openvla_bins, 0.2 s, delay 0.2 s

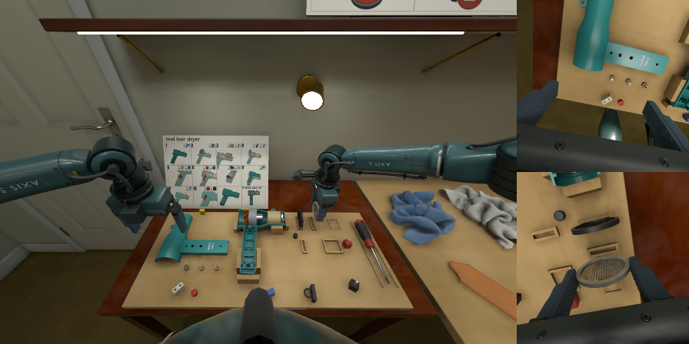R 202 128 594, 1 79 61, 0 -61 79, 66. L -249 139 432, 1 78 62, 100 -1 -1, 110. Base. Head 0 38. Camera 1290, 0 -79 -61

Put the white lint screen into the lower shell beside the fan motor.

99 119 120 129 128 128 130 128 128 128 128 128 128 255 128 128 128 128 128
